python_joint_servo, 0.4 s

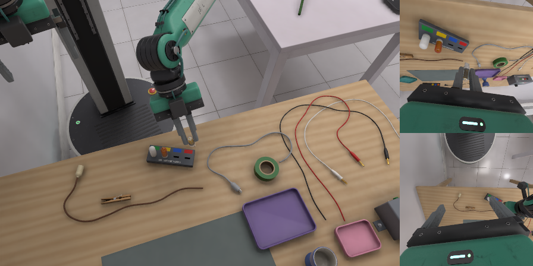R joints 110 22 -137 126 82 -48 100, 408 -116 301, 0 0 -100, 0 100 0, 110. L joints 25 23 -60 92 2 -68 45, 585 97 104, 57 1 -82, 23 96 17, 15. Torso joints 888. Camera 874 -44 684, -43 25 -87, 49 87 1
right.servo_j([1.915, 0.384, -2.394, 2.202, 1.428, -0.834, 1.738])
right.gripper.move(0.110)
left.servo_j([0.443, 0.399, -1.051, 1.613, 0.040, -1.191, 0.787])
left.gripper.move(0.015)
torso.move(0.888)

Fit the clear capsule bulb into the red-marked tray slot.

right.servo_j([1.915, 0.384, -2.394, 2.201, 1.428, -0.834, 1.737])
left.servo_j([0.365, 0.359, -0.988, 1.533, -0.009, -1.026, 0.928])
left.gripper.move(0.010)
